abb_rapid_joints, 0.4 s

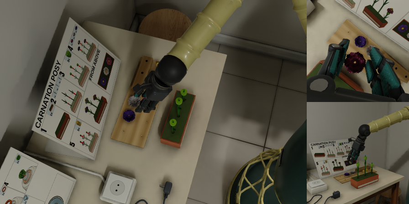R joints 140 31 53 117 -75 -51 52, 696 -29 164, 39 17 -90, 40 -92 0, 45. Torso joints 440. Base. Camera 451 449 1382, 16 -37 -92, -95 -30 -4
MoveAbsJ [140.0,31.3,52.9,116.9,-74.8,-51.2,51.5], vmax, fine, tool0;
g_MoveTo 45.5;
Set_torso [439.5];
Set_base [0.0,0.0,0.0];

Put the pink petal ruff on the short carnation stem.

MoveAbsJ [150.0,36.0,50.4,123.4,-72.1,-57.5,62.2], vmax, fine, tool0;
g_MoveTo 35.9;
Set_base [-0.2,0.0,0.0];
